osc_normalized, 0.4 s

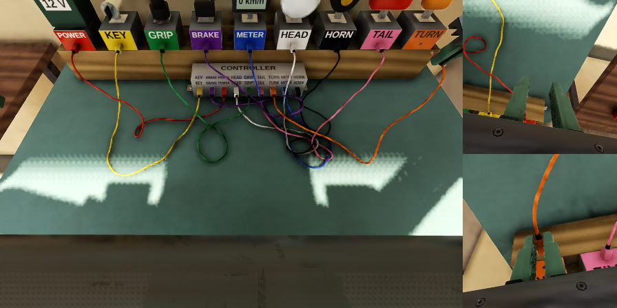R 629 -482 138, 30 2 -95, -4 100 0, 11. L 440 402 200, 31 -1 -95, 1 100 -1, 27. Base. Head 0 60. Camera 192 0 460, 50 0 -87, 0 -100 0

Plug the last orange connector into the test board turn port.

[0.216, -0.045, -0.076, 0.012, -0.002, -0.033, 1.00, 0.000, 0.000, 0.000, 0.000, 0.000, 0.000, 0.51, 0.000, 0.000, 0.000, 0.000, 0.000]
